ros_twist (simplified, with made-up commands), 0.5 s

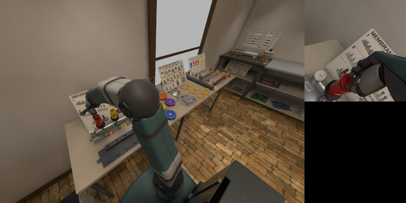R 602 139 196, 0 0 -100, 97 23 0, 8, tips 16 35 124, 24 59 125, 7 57 125. Base. Head -38 41. Camera 6 121 709, 60 -47 -65, -62 -79 0

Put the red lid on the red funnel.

twist: {linear: {x: 0.002, y: -0.003, z: -0.007}, angular: {x: 0.00, y: 0.00, z: 0.00}}
gripper: {position: 0.000}
thumb: {thumb_x: 0.000, thumb_y: 0.000, thumb_z: 0.000}
index: {index_x: 0.000, index_y: 0.000, index_z: 0.000}
middle: {middle_x: 0.000, middle_y: 0.000, middle_z: 0.000}
cmd_vel: {linear: {x: 0.000, y: 0.000}, angular: {z: 0.000}}
head: {pan: 0.00, tilt: 0.00}
